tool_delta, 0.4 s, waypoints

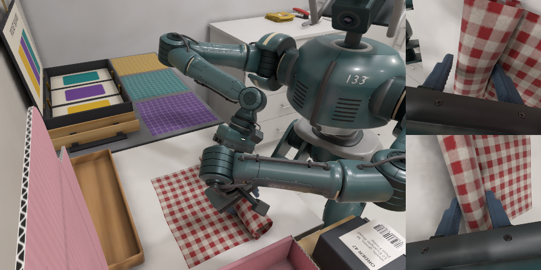R 49 519 555, -38 83 -40, -77 -52 -36, 38. L 95 519 453, 33 87 36, -81 46 -36, 61. Base. Camera 553, 0 58 81, 100 0 0

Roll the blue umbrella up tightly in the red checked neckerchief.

R500500500555499512494 L510494462485500503513 B499500500
